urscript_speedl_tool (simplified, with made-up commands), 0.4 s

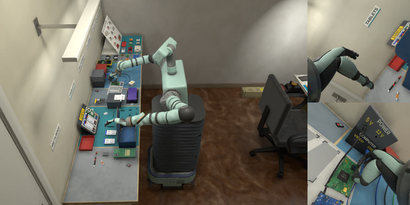R -379 1440 1915, 1 100 -5, -98 2 18, 7, tips 14 25 90, 16 52 92, 6 38 53. L -253 1174 1084, -56 83 -6, 82 55 -16, 81, tips 13 10 103, 18 -89 104, 3 -89 105. Base. Camera 1450, 0 66 75, 100 0 0

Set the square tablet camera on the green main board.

right: speedl(in_tool([-0.010, -0.001, -0.049, 0.00, 0.00, 0.00]), a=5)
right: rq_move(239)
right: set_thumb([0.000, 0.003, 0.000])
right: set_index([-0.003, -0.001, 0.000])
right: set_middle([0.000, -0.004, 0.017])
left: speedl(in_tool([0.000, 0.000, 0.000, 0.00, 0.00, 0.00]), a=5)
left: rq_move(0)
left: set_thumb([0.000, 0.000, 0.000])
left: set_index([0.000, 0.000, 0.000])
left: set_middle([0.000, 0.000, 0.000])
set_base([0.000, 0.000, 0.000])
